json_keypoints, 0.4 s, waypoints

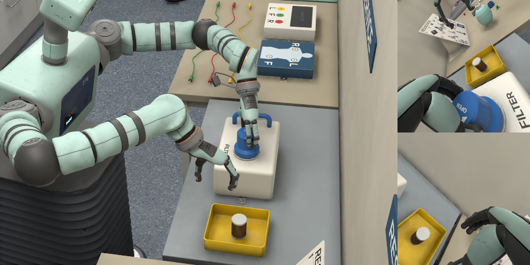R 589 -194 209, 0 0 -100, 100 5 0, 64, tips 12 1 105, 18 78 106, 3 78 105. L 598 58 155, 0 1 -100, -51 86 1, 46, tips 13 -10 105, 18 -69 105, 3 -68 106. Base. Camera 896 -1144 1091, -27 75 -60, 95 33 -2
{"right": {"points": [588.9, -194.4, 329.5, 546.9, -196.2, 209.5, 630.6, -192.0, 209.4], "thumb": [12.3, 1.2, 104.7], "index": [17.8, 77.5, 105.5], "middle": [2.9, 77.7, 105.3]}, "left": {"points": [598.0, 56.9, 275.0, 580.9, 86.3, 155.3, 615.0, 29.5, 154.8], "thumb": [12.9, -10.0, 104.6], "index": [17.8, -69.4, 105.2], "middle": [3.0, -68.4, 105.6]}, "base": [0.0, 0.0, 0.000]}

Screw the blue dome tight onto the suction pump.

{"right": {"points": [588.8, -194.5, 329.5, 546.5, -196.3, 209.6, 630.6, -192.1, 209.5], "thumb": [12.4, 0.9, 104.6], "index": [17.8, 77.7, 105.5], "middle": [3.0, 77.9, 105.3]}, "left": {"points": [597.6, 56.7, 275.1, 605.3, 82.2, 155.3, 589.1, 33.5, 154.9], "thumb": [14.3, -37.8, 97.6], "index": [17.3, -48.3, 101.0], "middle": [3.8, -57.0, 103.3]}, "base": [-0.1, 0.1, 0.000]}
